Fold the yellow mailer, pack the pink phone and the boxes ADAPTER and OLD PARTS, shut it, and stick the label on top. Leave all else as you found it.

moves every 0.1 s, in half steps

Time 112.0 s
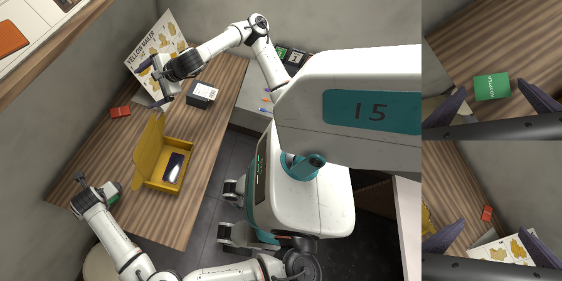C562 R447657381433572519468449580125e549613419 L416714290478595522572500570118e487644225

R392562538473530512500 L502532501
R395570535473532510500 L502514501
R400576531472532507500 L500506500
R404582526471532506500
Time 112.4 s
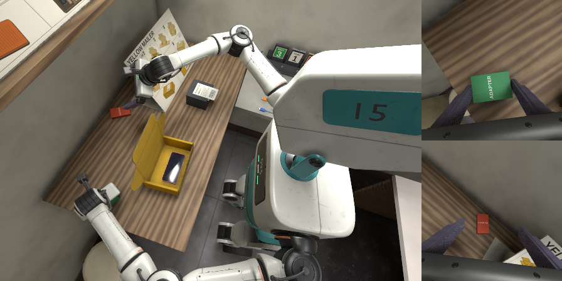C562 R427670388434572520489464592125e536621413 L416717290478595522572500570088e487646226

R411590525471534506500e436546457
R421598523470538504500e438548449
R438606520468542503500
R456610515469542501500
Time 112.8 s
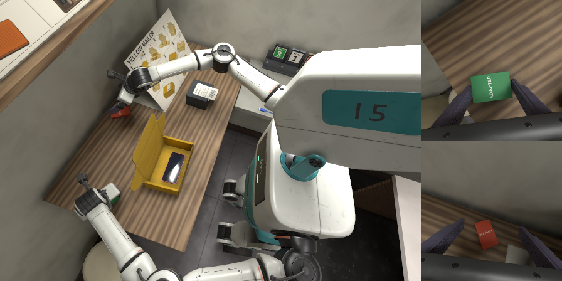C562 R409694395439576522521489597125e523632403 L416717290478595522572500570088e487646226

R477592511475536502500
R496566505482526501500
R501534498491514500500
hold
